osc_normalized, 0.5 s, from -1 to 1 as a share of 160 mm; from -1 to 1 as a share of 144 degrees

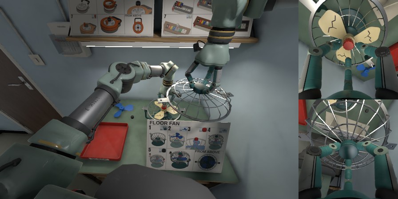R 466 -102 1330, 0 -1 -100, -6 -100 1, 41, tips 0 -28 146, 25 15 145, -25 15 146. L 628 25 1073, 0 0 -100, -100 5 0, 44, tips 0 30 147, 26 -15 146, -26 -15 147. Base. Head 13 41. Camera 110 18 1541, 74 17 -66, 22 -98 0

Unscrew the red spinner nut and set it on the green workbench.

[0.000, 0.000, 0.000, 0.000, 0.000, 0.000, 0.64, 0.000, 0.000, 0.000, 0.000, 0.000, 0.000, 0.000, 0.000, 0.000, 0.006, -0.002, -0.158, 0.000, 0.000, 0.000, 0.50, 0.000, -0.032, 0.000, -0.026, 0.012, 0.000, 0.024, 0.012, 0.000, 0.000, 0.000, 0.000, 0.000, 0.000]
